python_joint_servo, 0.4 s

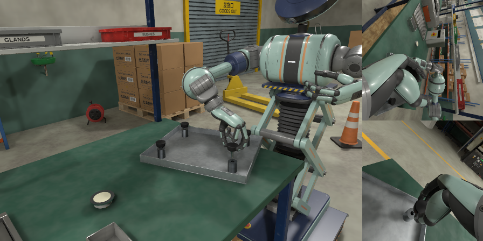R joints 78 15 -72 65 104 -77 -57, 583 22 101, 0 0 -100, -23 97 0, 30, tips 15 24 124, 24 68 125, 6 69 125, -10 43 56. L joints -20 80 20 134 141 -23 66, 419 193 310, 0 -97 26, -85 14 51, 43, tips 15 -18 124, 24 -76 126, 6 -76 126, -10 -40 66. Torso joints 259. Camera 1222 446 459, -65 -68 -33, -71 70 -4
right.servo_j([1.362, 0.258, -1.260, 1.141, 1.808, -1.336, -1.003])
right.gripper.move(0.030)
right.move_thumb(0.015, 0.024, 0.124)
right.move_index(0.024, 0.068, 0.125)
right.move_middle(0.006, 0.069, 0.125)
right.move_ring(-0.010, 0.043, 0.056)
left.servo_j([-0.342, 1.390, 0.354, 2.335, 2.465, -0.403, 1.159])
left.gripper.move(0.043)
left.move_thumb(0.015, -0.018, 0.124)
left.move_index(0.024, -0.076, 0.126)
left.move_middle(0.006, -0.076, 0.126)
left.move_ring(-0.010, -0.040, 0.066)
torso.move(0.259)

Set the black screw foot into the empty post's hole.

right.servo_j([1.353, 0.264, -1.276, 1.149, 1.810, -1.316, -1.009])
right.gripper.move(0.015)
right.move_thumb(0.017, 0.044, 0.119)
right.move_index(0.023, 0.058, 0.123)
right.move_middle(0.006, 0.059, 0.122)
left.move_thumb(0.015, -0.017, 0.124)
left.move_middle(0.006, -0.077, 0.126)
